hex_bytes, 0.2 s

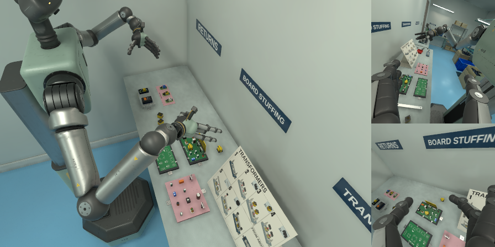R 51 694 658, 52 47 71, 76 13 -64, 75, tips 0 -52 145, 23 103 129, 0 41 146, -23 103 129. L -221 617 1081, 28 22 -94, -92 -21 -32, 126, tips 0 76 145, 23 -74 147, 0 -74 147, -23 -74 147. Base. Camera 1125, 0 73 68, 100 0 0

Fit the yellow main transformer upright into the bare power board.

71E84A9D473573C8528E780083B7F380080080080079F7FE8008008007FF7F97FF800800800000800800800800800800800800800800800800800800800
